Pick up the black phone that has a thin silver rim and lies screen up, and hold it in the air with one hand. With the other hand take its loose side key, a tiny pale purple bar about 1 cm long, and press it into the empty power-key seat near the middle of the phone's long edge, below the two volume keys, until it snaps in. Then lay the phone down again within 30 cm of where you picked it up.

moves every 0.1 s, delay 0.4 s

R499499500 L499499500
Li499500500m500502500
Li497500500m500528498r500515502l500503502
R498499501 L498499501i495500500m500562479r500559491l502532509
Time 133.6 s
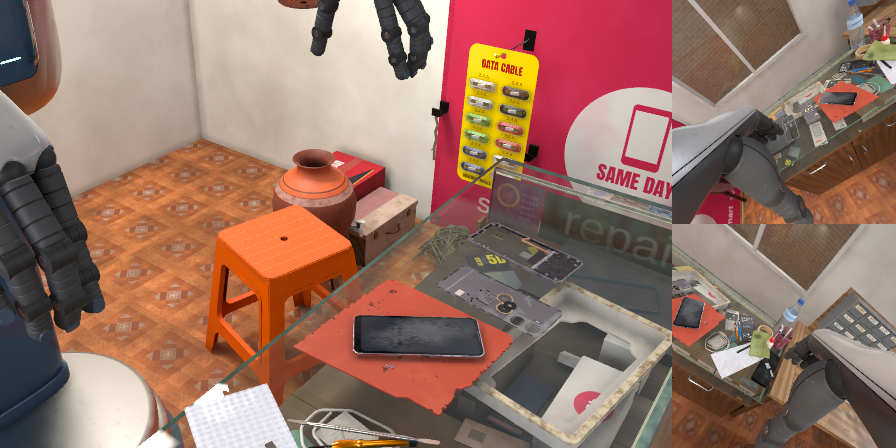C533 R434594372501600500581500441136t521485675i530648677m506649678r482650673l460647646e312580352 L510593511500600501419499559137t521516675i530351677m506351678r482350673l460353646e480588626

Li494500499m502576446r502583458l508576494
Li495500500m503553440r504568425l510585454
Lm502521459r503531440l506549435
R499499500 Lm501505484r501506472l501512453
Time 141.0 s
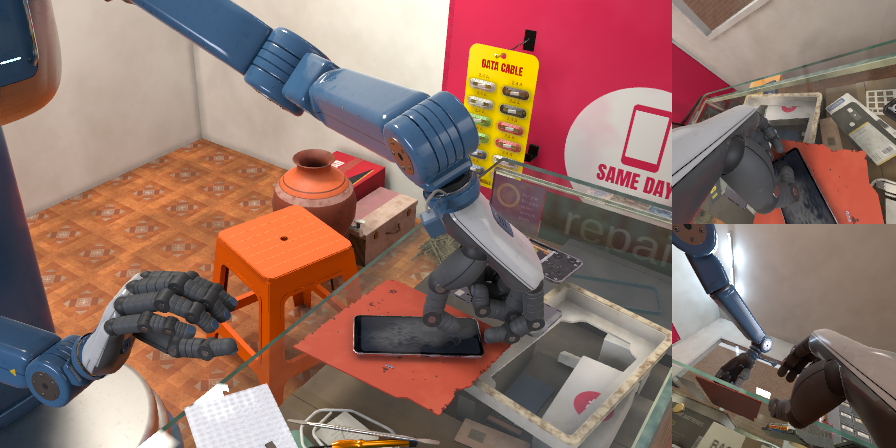C533 R464654422596500474500400500043t521534677i530598678m506599678r482599673l461602655e302674473 L545655420478598500402478502015t524459655i524407656m509438605r486443594l470445585e479603522

hold
L499499500
L499500500
hold
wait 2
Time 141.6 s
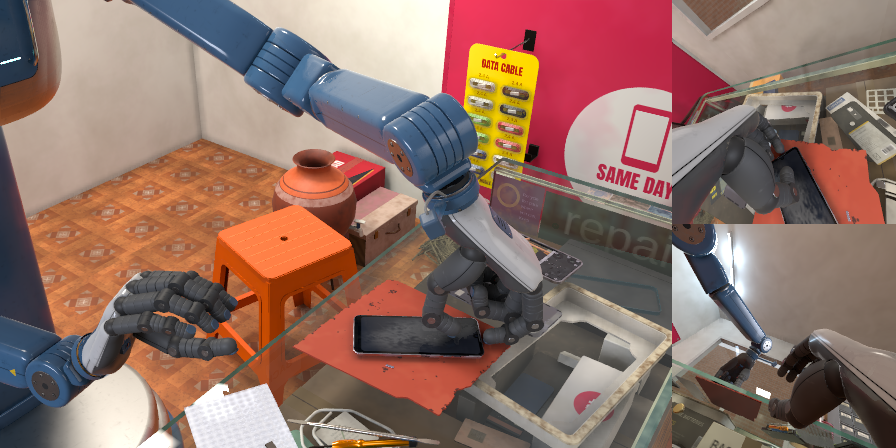C533 R464654422596500474500400500043t521534677i530598678m506599678r482599673l461602655e302674473 L545655420478598500402478502015t524459655i524407656m509438605r486443594l470445585e479603522

L499500501
hold
L499500501
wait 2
L497498501
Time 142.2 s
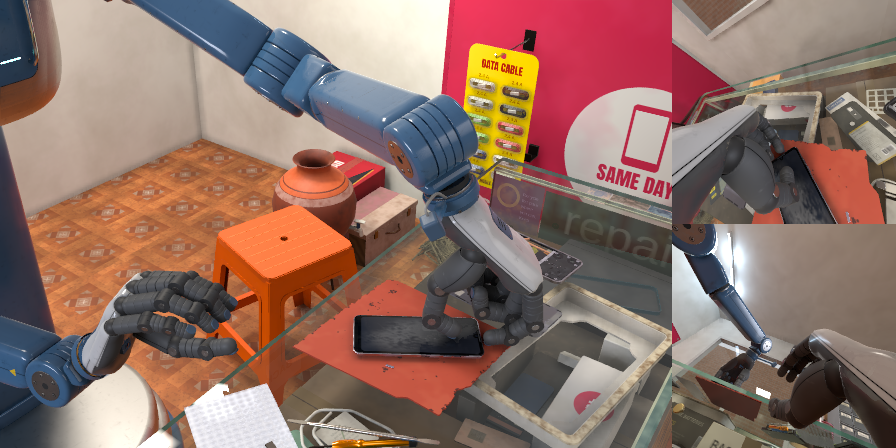C533 R464654422596500474500400500043t521534677i530598678m506599678r482599673l461602655e302674473 L545656420478598500402478502015t524459655i524407656m509438605r486443594l470445585e479603522

L495496501
L492496501
L489497501
L486498501i500501500
L482498501
L476498501e499505503
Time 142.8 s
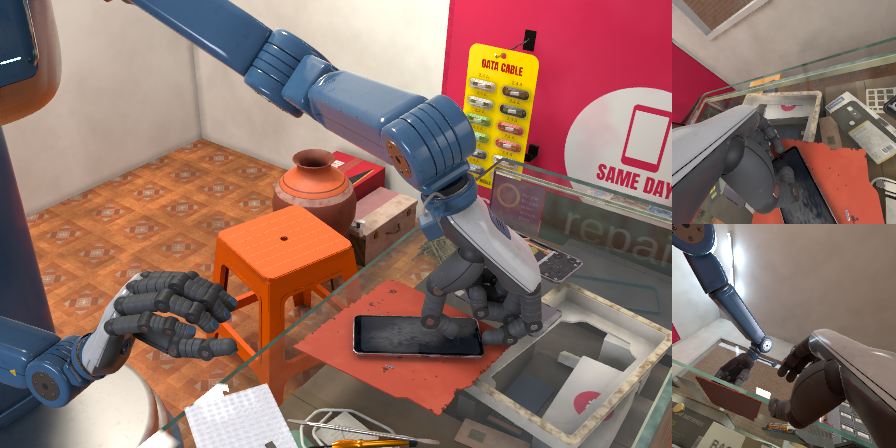C533 R464654422596500474500400500043t521534677i530598678m506599678r482599673l461602655e302674473 L544655420479598500402479502015t524459655i524407656m509438605r486443594l470445585e479604522

L470499501i500502499
L466499502
L465499501
L466499501
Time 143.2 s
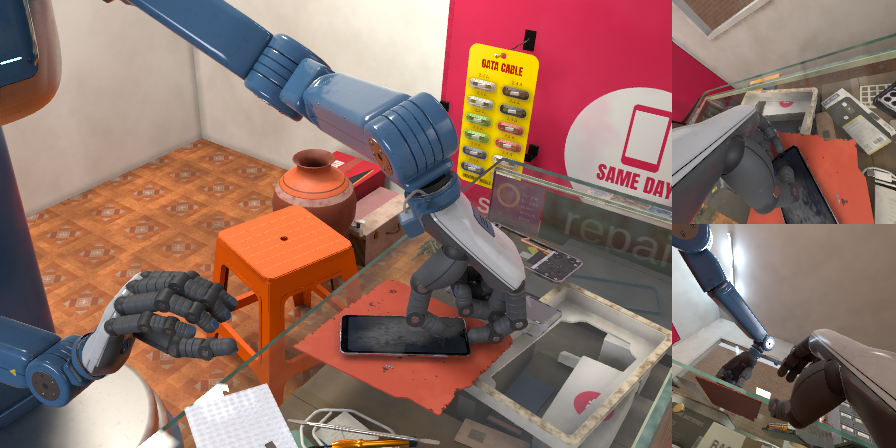C533 R464654422596500474500400500043t521534677i530598678m506599678r482599673l461602655e302674473 L539655420479598500402479502015t524459655i524406657m509438605r486443594l470445585e479606524

L466499501
L466499501
L467499501
L473499501e496504498
